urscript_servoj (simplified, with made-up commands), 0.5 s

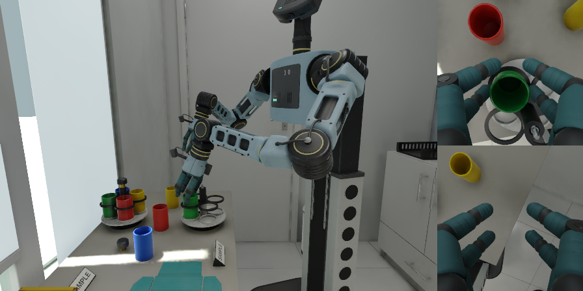R joints 16 48 -25 133 42 -96 129, 431 -215 193, 37 5 -93, 14 -99 0, 35, tips 19 -26 131, 19 26 131, -19 26 131, -19 -26 131. L joints 37 28 -57 103 -144 81 -62, 492 64 109, 33 -18 -93, -48 -88 0, 22, tips 19 21 129, 19 -17 128, -19 -30 131, -19 29 131. Torso joints 761. Base. Camera 587 844 411, -25 -95 -19, -97 26 -2
right: servoj([0.2802, 0.8430, -0.4382, 2.3145, 0.7254, -1.6830, 2.2480])
right: rq_move(174)
right: set_thumb([0.019, -0.026, 0.131])
right: set_index([0.019, 0.026, 0.131])
right: set_middle([-0.019, 0.026, 0.131])
right: set_ring([-0.019, -0.026, 0.131])
left: servoj([0.6521, 0.4958, -0.9865, 1.8041, -2.5098, 1.4152, -1.0772])
left: rq_move(205)
left: set_thumb([0.019, 0.021, 0.129])
left: set_index([0.019, -0.017, 0.128])
left: set_middle([-0.019, -0.030, 0.131])
left: set_ring([-0.019, 0.029, 0.131])
set_torso([0.761])
set_base([0.000, 0.000, 0.0000])

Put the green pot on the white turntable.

right: servoj([0.2832, 0.8365, -0.4468, 2.3101, 0.7178, -1.6823, 2.2491])
right: rq_move(134)
right: set_thumb([0.019, -0.037, 0.131])
right: set_index([0.019, 0.037, 0.131])
right: set_middle([-0.019, 0.036, 0.131])
right: set_ring([-0.019, -0.036, 0.131])
left: servoj([0.6474, 0.4966, -0.9905, 1.7995, -2.5147, 1.4052, -1.0769])
left: rq_move(196)
left: set_thumb([0.019, 0.024, 0.130])
left: set_index([0.019, -0.021, 0.129])
left: set_middle([-0.019, -0.021, 0.129])
left: set_ring([-0.019, 0.021, 0.129])
set_base([0.000, 0.000, 0.0001])
